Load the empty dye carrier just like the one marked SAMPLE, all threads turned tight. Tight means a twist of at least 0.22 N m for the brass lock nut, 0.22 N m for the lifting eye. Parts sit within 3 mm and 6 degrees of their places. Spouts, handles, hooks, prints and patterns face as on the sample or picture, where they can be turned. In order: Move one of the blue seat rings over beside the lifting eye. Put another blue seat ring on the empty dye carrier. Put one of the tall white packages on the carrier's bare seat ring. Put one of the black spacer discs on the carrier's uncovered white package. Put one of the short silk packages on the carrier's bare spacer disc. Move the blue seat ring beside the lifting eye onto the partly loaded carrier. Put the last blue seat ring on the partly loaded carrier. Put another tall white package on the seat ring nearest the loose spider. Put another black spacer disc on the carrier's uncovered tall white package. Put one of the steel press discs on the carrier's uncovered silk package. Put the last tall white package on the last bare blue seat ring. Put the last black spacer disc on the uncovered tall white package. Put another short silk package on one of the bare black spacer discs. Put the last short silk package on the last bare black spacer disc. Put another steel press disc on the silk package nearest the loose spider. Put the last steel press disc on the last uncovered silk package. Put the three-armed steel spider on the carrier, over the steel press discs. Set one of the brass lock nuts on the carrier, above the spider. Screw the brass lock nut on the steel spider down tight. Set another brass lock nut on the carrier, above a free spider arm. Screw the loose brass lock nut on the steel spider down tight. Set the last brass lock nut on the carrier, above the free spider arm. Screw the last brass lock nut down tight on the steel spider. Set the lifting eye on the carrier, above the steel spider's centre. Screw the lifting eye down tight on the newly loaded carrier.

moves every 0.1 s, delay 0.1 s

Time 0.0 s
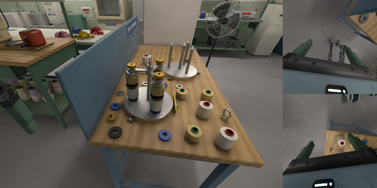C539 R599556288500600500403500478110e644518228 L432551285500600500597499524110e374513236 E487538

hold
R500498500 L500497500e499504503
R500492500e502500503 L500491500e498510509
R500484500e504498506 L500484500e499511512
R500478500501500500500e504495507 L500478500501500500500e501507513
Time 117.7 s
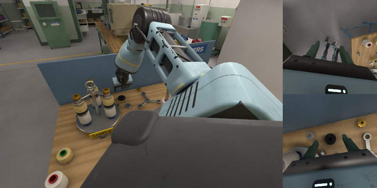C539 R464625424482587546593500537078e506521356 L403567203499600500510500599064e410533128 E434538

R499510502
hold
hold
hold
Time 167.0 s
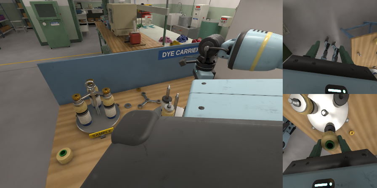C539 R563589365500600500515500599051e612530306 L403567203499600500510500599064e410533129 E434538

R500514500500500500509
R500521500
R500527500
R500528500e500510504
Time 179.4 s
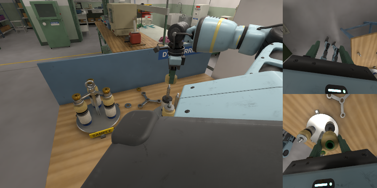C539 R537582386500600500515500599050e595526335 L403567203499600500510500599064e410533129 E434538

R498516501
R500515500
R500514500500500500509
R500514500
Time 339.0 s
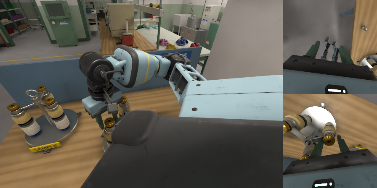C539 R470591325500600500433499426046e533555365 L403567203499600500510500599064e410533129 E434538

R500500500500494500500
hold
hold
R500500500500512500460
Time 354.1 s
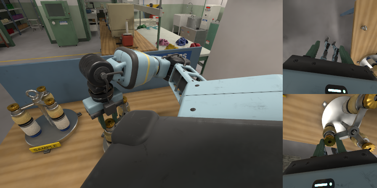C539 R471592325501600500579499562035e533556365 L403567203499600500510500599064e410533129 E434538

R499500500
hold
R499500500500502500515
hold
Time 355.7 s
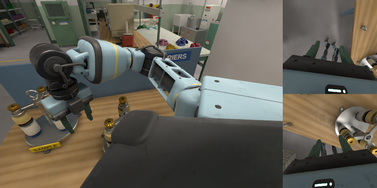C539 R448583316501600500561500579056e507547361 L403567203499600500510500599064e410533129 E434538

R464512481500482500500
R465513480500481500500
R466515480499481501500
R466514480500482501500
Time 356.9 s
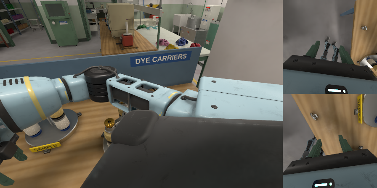C539 R406604289501600500482500598056e468554332 L403567203499600500510500599064e410533129 E434538

R476525474500481501500
R479527474500482501500
R481531475500486501500
R485535477500490500500
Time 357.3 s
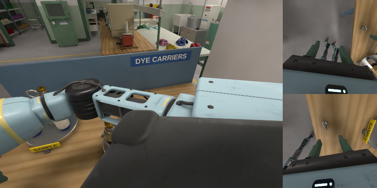C539 R395614278500600500456500590056e460558319 L403567203499600500510500599064e410533129 E434538

R491531485500494500500
R497523494
R499511499
R500504500
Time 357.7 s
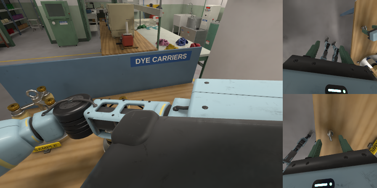C539 R391627271501600500447500585056e457564309 L403567203499600500510500599064e410533129 E434538

hold
hold
hold
R500500501499503500500
R501501501499507500500
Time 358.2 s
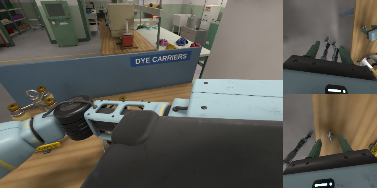C539 R391628271500600500447500585056e457565309 L403567203499600500510500599064e410533129 E434538

R501504501500509500500
R501506501500509501500
R500511501500507501500
R500516501
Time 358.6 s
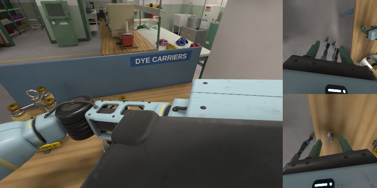C539 R391630271500600499457500590056e458566310 L403567203499600500510500599064e410533129 E434538

R500523500
R500527500
R500523500
R500515499500500500500
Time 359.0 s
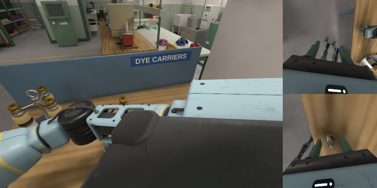C539 R391639272500600500460500592056e458570308 L403567203499600500510500599064e410533129 E434538

R500507500
R500502500
hold
R500500500500500500460
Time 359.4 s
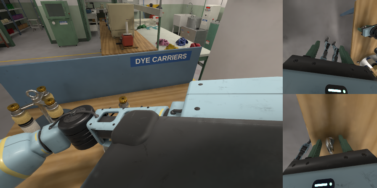C539 R391643272500600500460500592056e459572306 L403567203499600500510500599064e410533129 E434538

R500500500500500500460
R500500500500500500460
R500500500500500500461
hold
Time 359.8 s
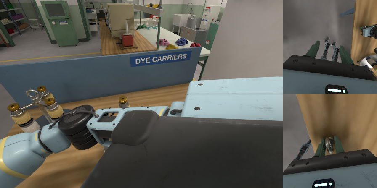C539 R391643272500600500460500592027e458572306 L403567203499600500510500599064e410533129 E434538

hold
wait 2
R502491501
R505481504
R514470511
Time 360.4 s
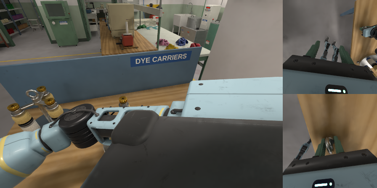C539 R392640272499600500460500592027e459572307 L403567203499600500510500599064e410533129 E434538

R524464517
R530463522
R533464525
R536466526
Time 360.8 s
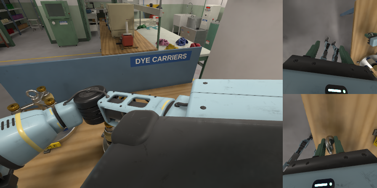C539 R402626279499600500460500592027e464566322 L403567203499600500510500599064e410533129 E434538

R536467526
R537469526500501499500
R537468527
R538469527
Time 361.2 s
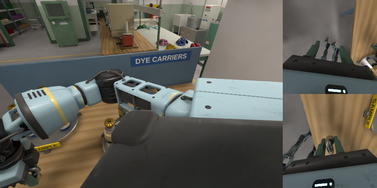C539 R418612290499600499461500592027e475559339 L403567203499600500510500599064e410533129 E434538

R538470528
R538471528e535483527
R538471528e537482525
R539471527
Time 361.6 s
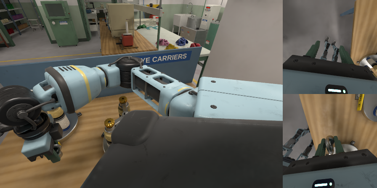C539 R434599302499600499461500592027e489553352 L403567203500600500510500599064e410533129 E434538

R539472528
R539472529
R539474529
R540474528
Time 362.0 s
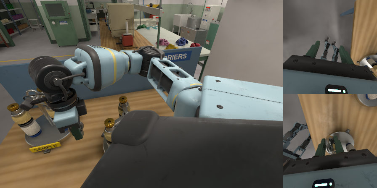C539 R451587314499600499461500592027e507547361 L403567203499600500510500599064e410533129 E434538

R540475529500501499500
R541477530
R541480530
R542484530
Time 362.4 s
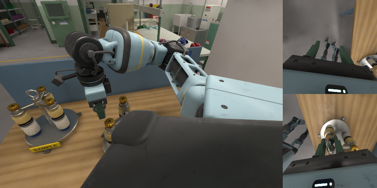C539 R468577326499600499462501592027e528544365 L403567203499600500510500599064e410533129 E434538

R541490530
R533504524
R523517517
R512522508
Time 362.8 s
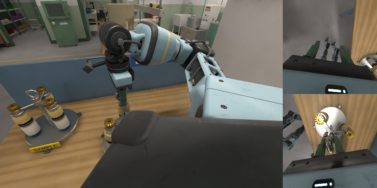C539 R483576337500600499461501592027e550544364 L403567203499600500510500599064e410533129 E434538

R504519502
R500511500
R499504500
hold
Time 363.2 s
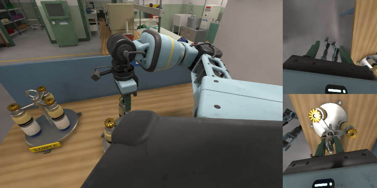C539 R486583339500600499461501592027e557545362 L403567203499600500510500599064e410533129 E434538

hold
hold
R499500500501504500500
R499502500501507501500
R498505500500510500500
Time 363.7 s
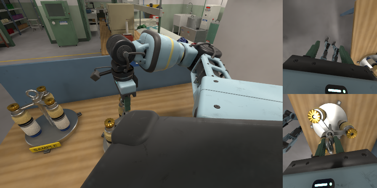C539 R485583339500600500465500594027e557545362 L403567203499600500510500599064e410533129 E434538

R498507500500511500500
R498509500500509500500
R500511500
R501509500500502500500
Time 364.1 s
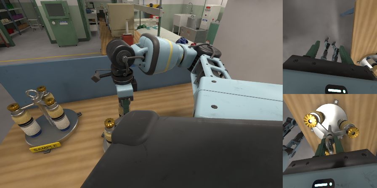C539 R484587339500600500478500598027e557546362 L403567203499600500510500599064e410533129 E434538

R502507500
R501506500
R500505500
hold
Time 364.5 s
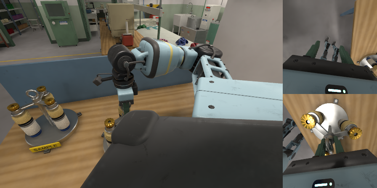C539 R485590339499600500479500598027e558546362 L403567203499600500510500599064e410533129 E434538

R500502500
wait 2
R500502500500511500500
R500502500500523500500
R500502500500536500500
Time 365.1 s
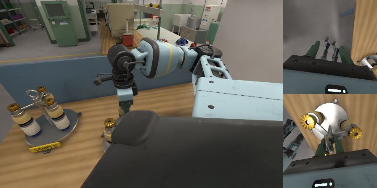C539 R485590339499600500485500599027e558546362 L403567203499600500510500599064e410533129 E434538

R500502500500545500500
R500502500499549500500
R500502500499550500500
R500502500499551500500
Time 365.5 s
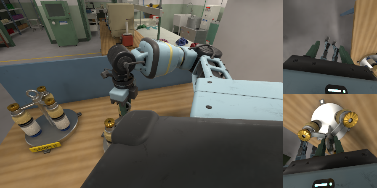C539 R485590339499600500543500590027e558546362 L403567203499600500510500599064e410533129 E434538

R500502500499551500500
R500502501499550500500
R500502501499550500500
R500502501500550500500
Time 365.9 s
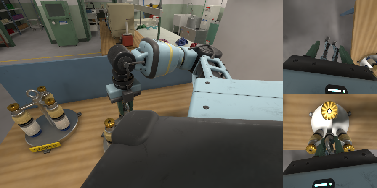C539 R485590339499600500593501537027e558546362 L403567203499600500510500599064e410533129 E434538

R500502501500550500500
R500502501499551500500
R500502501499549500500
R500502501500541500500
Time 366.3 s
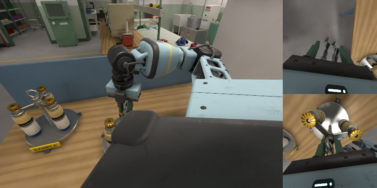C539 R485590339499600500594501466027e557547362 L403567203499600500510500599064e410533129 E434538

R500502501500529500529
R500502501500506500500
R500502501500482500500e501497501
R500500500501463500500
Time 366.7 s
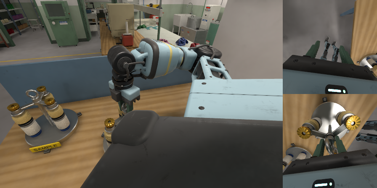C539 R485591339499600500574500433042e557547362 L403567203499600500510500599064e410533129 E434538

R500498500501453500500
R501499499500448500500
R500499500500447500500
R500499500501447500500
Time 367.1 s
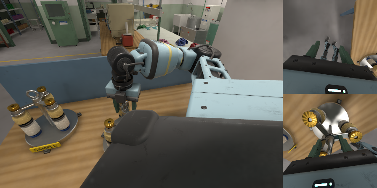C539 R484591339499600500600501490056e557547362 L403568203499600500510500599064e410533129 E434538

R500499500501447500500
R500499500500447500500
R500500500500447500500
R500500500501447500500
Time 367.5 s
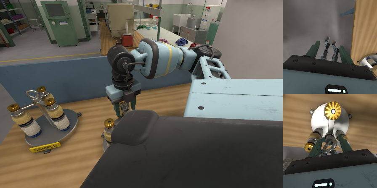C539 R484591339499600500577500563056e557547362 L403567203499600500510500599064e410533129 E434538

R500500500501447500500
R500500500500447500500
R500500500500447500500
R500500500501447500500
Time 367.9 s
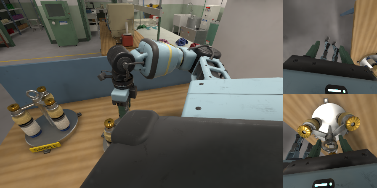C539 R484591339499600500510500600056e557547362 L403567203499600500510500599064e410533129 E434538

R500500500501447500500
R500500500500446500500
R500500500500448500500
R500500500500457500500
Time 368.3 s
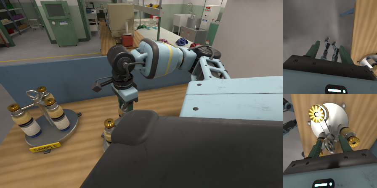C539 R484591339499600500436499577056e557547362 L403567203499600500510500599064e410533129 E434538

R500500500500470500460
R500500500500494500460
R500500500500518500460
R500500500500537500466e499499501
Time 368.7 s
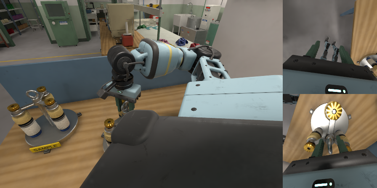C539 R484591339499600500410499544034e557547362 L403567203499600500510500599064e410533129 E434538

R500500500500548500500
R500500500500553500500
R500500500499553500500
R500500500499553500500
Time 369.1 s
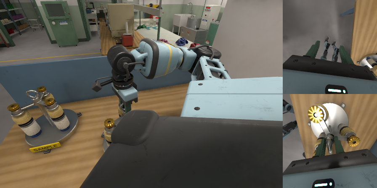C539 R484591339499600501455499589027e557547362 L403567203499600500510500599064e410533129 E434538

R500500500499553500500
R500501500499553500500
R500501500499553500500
R500501500499554500500e501496500 Le499500500
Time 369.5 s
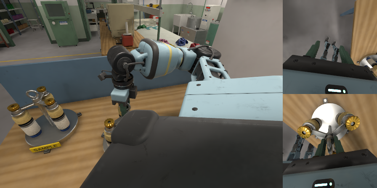C539 R484591339499600501531500595027e557547362 L403567203499600500510500599064e410533129 E434538

R500500500499554500500
R500500500499553500500
R500500500499553500500
R500500500500553500500
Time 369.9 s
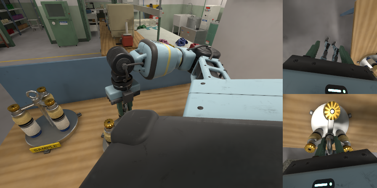C539 R484592339500600500589500545027e557547363 L402568203499600500510500599064e409534129 E434538

R500500500500553500500
R500501500500553501500
R500501500500552501500
R500500500499544500500
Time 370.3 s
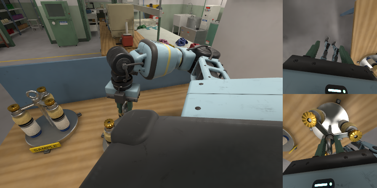C539 R484592339500600500595500468027e557547363 L402568203499600500510500599064e409534129 E434538

R500500500499531500529
R500500500500506500500
R500500500500483500500
R500500500500465500500
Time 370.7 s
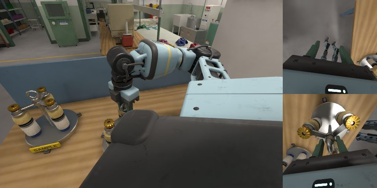C539 R484592339500600500574501432047e557547362 L402568203499600500510500599064e409534129 E434538

R500500500500454500500
R500500500501450500500
R500500500501450500500
R500500500500450500500
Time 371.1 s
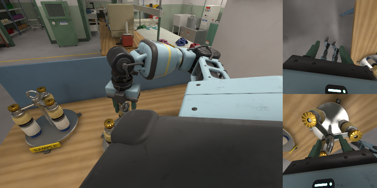C539 R484592339500600500599501487056e557547362 L402568203499600500510500599064e409534129 E434538

R500500500500450500500
R500500500500449500500
R500500500501449500500
R500500500501450500500
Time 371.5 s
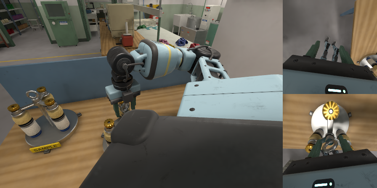C539 R484592339500600500582500558056e557547362 L402568203499600500510500599064e409534129 E434538

R500500500500450500500
R500500500500449500500
R500500500500449500500
R500500500501450500500
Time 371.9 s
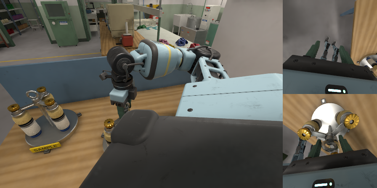C539 R484592339499600500520500598056e557548362 L402568203499600500510500599064e409534129 E434538

R500500500501450500500
R500500500500450500500
R500500500500451500500
R500500500500459500500e500500501
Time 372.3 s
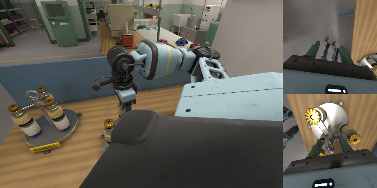C539 R484592339499600500449499586056e557548362 L402568203499600500510500599064e409534129 E434538

R500500500500469500500e500499501
R500500500500483500500
hold
hold
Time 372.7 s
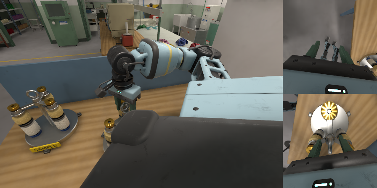C539 R484591339499600500416499554056e557547362 L403567203499600500510500599064e410533129 E434538

R500500500500500500500
hold
R500500500500502500460
R500500500500512500460
R500500501500523500460
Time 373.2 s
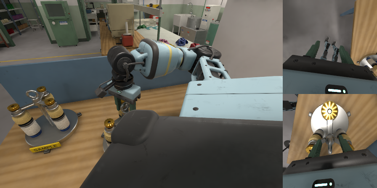C539 R484591339499600500417499556048e557547362 L403567203499600500510500599064e410534129 E434538

R500501500500536500460
R500501500500545500500
R500501500500549500500
R500501500499551500500
